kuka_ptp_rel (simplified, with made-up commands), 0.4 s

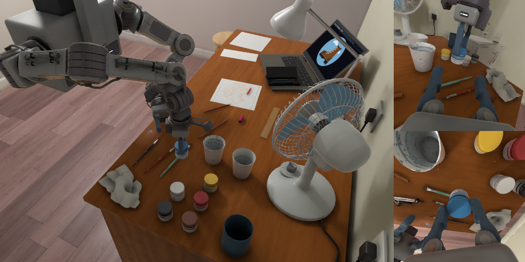R joints 110 3 53 72 61 -29 134, 452 -82 114, 0 0 -100, 45 -89 0, 41. L joints 61 29 50 114 -65 29 43, 363 -8 98, 74 -66 -10, -66 -75 0, 60. Torso joints 431. Base. Camera 759 -624 749, -31 66 -68, 90 43 1

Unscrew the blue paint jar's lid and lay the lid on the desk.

R: PTP_REL {A1 0.48, A2 -0.24, A3 3.32, A4 5.51, A5 1.04, A6 2.59, A7 5.34}
R: GRIP(30.0)
L: PTP_REL {A1 -1.10, A2 -6.16, A3 3.18, A4 -12.29, A5 2.96, A6 -2.05, A7 7.34}
